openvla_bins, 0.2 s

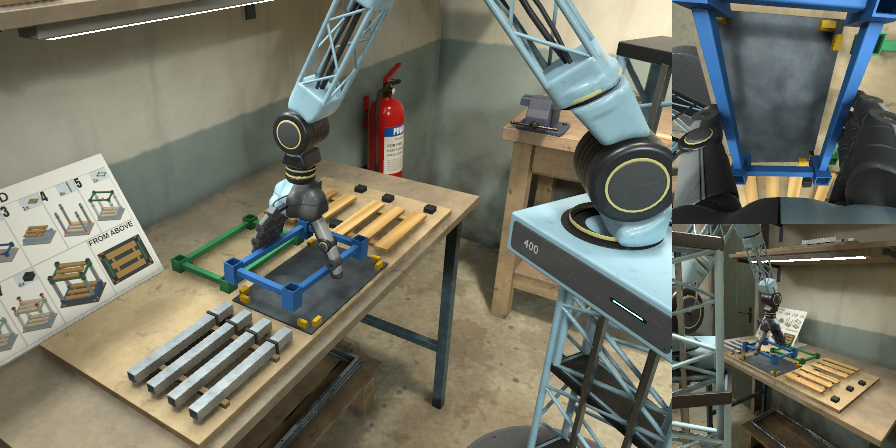R -77 65 1196, -4 88 47, -83 -30 48, 152, tips 0 -94 175, 30 92 177, 0 92 177, -30 92 177. Base. Camera 718, -2 -88 -47

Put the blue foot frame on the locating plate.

144 130 136 128 131 122 246 128 128 128 128 128 128 128 128 128 128 128 128 128 128 128
